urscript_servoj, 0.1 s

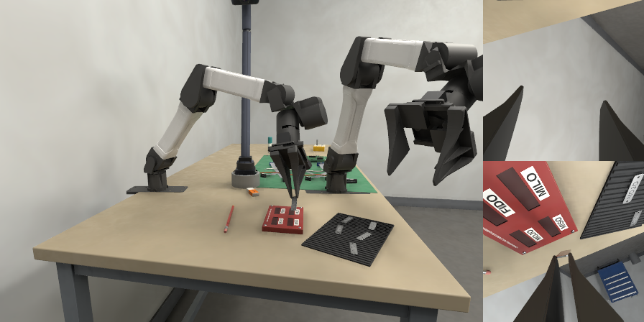R joints 66 40 64 58 126 80, 323 137 893, 63 -2 -78, 26 95 19, 11. L joints -19 16 89 54 37 -63, 476 323 977, 47 -69 -56, 82 57 -1, 75. Camera 971 70 1096, -98 -8 -19, -8 100 -2
servoj([1.1556, 0.7059, 1.1210, 1.0148, 2.1943, 1.3904]) # right
rq_move(217) # right
servoj([-0.3310, 0.2734, 1.5463, 0.9474, 0.6391, -1.1023]) # left
rq_move(1) # left

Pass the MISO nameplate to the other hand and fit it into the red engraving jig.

servoj([1.1555, 0.7060, 1.1278, 0.9922, 2.1943, 1.3810]) # right
rq_move(223) # right
rq_move(2) # left
